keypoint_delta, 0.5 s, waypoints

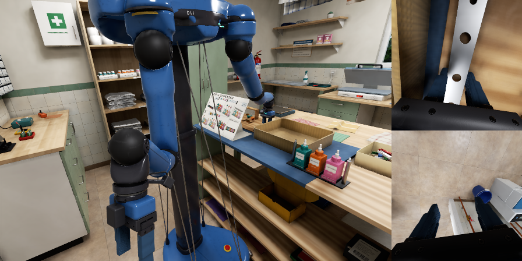R -148 374 275, -2 95 -32, 80 -18 -57, 69. L 521 535 1393, 1 100 0, -54 0 84, 36. Base. Camera 555, -2 36 93, 100 5 0

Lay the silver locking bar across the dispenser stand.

R500500500 L500494500520499471482500531 B500500500
